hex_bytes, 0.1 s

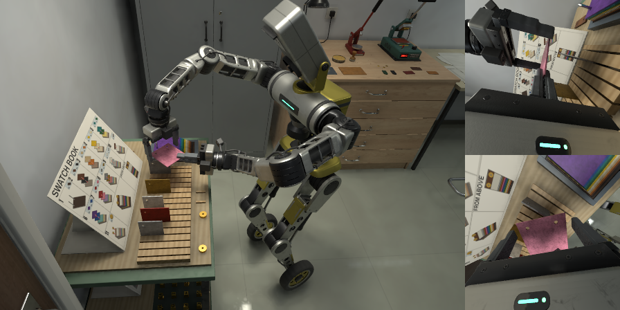R -215 755 895, 0 100 0, 64 0 76, 110. L -149 764 868, -100 0 9, 0 100 0, 2. Base. Camera 915, 3 65 76, 100 -5 0

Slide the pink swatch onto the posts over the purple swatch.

800800800800800800517800800800800800800FFF800800800
